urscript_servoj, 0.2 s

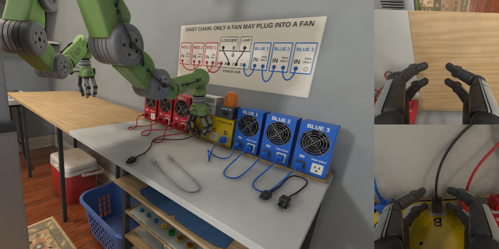R joints -9 23 20 56 142 109 66, 632 -119 50, 17 -2 -99, 4 100 -1, 40, tips 18 -28 147, 18 28 146, -18 27 147, -18 -27 147. L joints 44 -26 75 68 124 148 -12, 369 453 156, 9 1 -100, 0 100 1, 34, tips 18 25 147, 18 -25 147, -18 -25 147, -18 25 146. Torso joints 765. Base. Camera -167 -702 344, 74 62 -26, 65 -75 9
servoj([-0.1595, 0.4073, 0.3475, 0.9761, 2.4855, 1.9050, 1.1507]) # right
rq_move(174) # right
set_thumb([0.018, -0.028, 0.147]) # right
set_index([0.018, 0.028, 0.146]) # right
set_middle([-0.018, 0.027, 0.147]) # right
set_ring([-0.018, -0.027, 0.147]) # right
servoj([0.7630, -0.4531, 1.3079, 1.1809, 2.1595, 2.5774, -0.2091]) # left
rq_move(186) # left
set_thumb([0.018, 0.025, 0.147]) # left
set_index([0.018, -0.025, 0.147]) # left
set_middle([-0.018, -0.025, 0.147]) # left
set_ring([-0.018, 0.025, 0.146]) # left
set_torso([0.765])
set_base([0.000, 0.000, 0.0000])

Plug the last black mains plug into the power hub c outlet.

servoj([-0.1606, 0.4103, 0.3458, 0.9734, 2.4860, 1.9038, 1.1524]) # right
rq_move(181) # right
set_thumb([0.018, -0.027, 0.147]) # right
set_index([0.018, 0.026, 0.146]) # right
set_ring([-0.018, -0.026, 0.147]) # right
rq_move(187) # left
set_middle([-0.018, -0.026, 0.147]) # left
set_ring([-0.018, 0.026, 0.146]) # left
set_base([0.000, 0.000, 0.0001])
